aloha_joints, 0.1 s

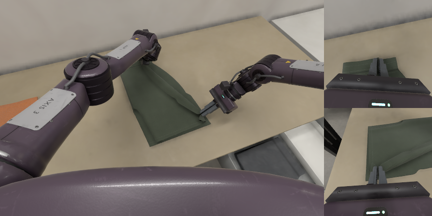R joints 92 53 -126 92 -40 41 21, 433 -180 246, -24 65 -72, 93 38 3, 4. L joints 73 -8 -95 18 -43 -36 112, 765 110 241, 59 33 -73, 20 -94 -26, 6. Torso joints 816. Base. Head 0 60. Camera 124 -2 830, 49 0 -87, 0 -100 0
[1.269, -0.133, -1.653, 0.309, -0.756, -0.636, 1.948, 0.06, 1.604, 0.929, -2.191, 1.598, -0.695, 0.722, 0.373, 0.04, 0.816, 0.000, 0.000, 0.000, 0.000, 1.049]

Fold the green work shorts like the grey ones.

[1.246, -0.169, -1.606, 0.239, -0.701, -0.648, 1.867, 0.06, 1.572, 0.928, -2.165, 1.568, -0.730, 0.702, 0.333, 0.00, 0.816, 0.000, 0.000, 0.000, -0.002, 1.050]
